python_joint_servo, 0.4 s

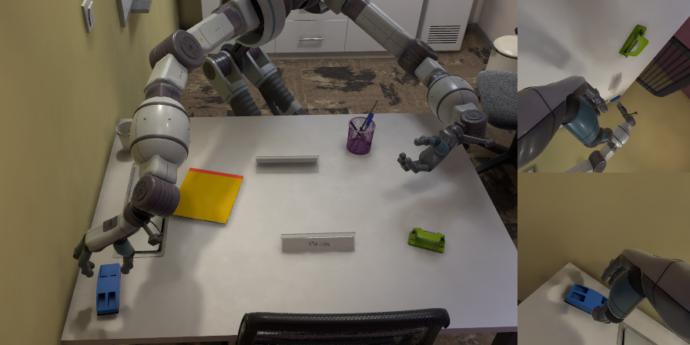R joints -17 111 8 41 89 -73 100, 472 -1102 96, -8 -11 -99, -63 -76 13, 63, tips 22 16 153, 30 99 155, 6 100 155. L joints 101 7 -63 56 137 -69 97, 822 -277 171, -30 -81 50, 17 47 87, 38, tips 21 -29 153, 30 -87 154, 6 -87 154. Torso joints 282. Camera 1317 -1466 1148, -51 55 -66, 73 68 0
right.servo_j([-0.303, 1.939, 0.132, 0.719, 1.559, -1.275, 1.745])
right.gripper.move(0.063)
right.move_thumb(0.022, 0.016, 0.153)
right.move_index(0.030, 0.099, 0.155)
right.move_middle(0.006, 0.100, 0.155)
left.servo_j([1.762, 0.120, -1.097, 0.976, 2.394, -1.207, 1.691])
left.gripper.move(0.038)
left.move_thumb(0.021, -0.029, 0.153)
left.move_index(0.030, -0.087, 0.154)
left.move_middle(0.006, -0.087, 0.154)
torso.move(0.282)

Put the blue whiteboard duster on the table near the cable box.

right.servo_j([-0.173, 1.991, 0.107, 0.819, 1.519, -1.387, 1.797])
right.move_index(0.030, 0.100, 0.155)
left.servo_j([1.763, 0.120, -1.097, 0.976, 2.393, -1.207, 1.693])
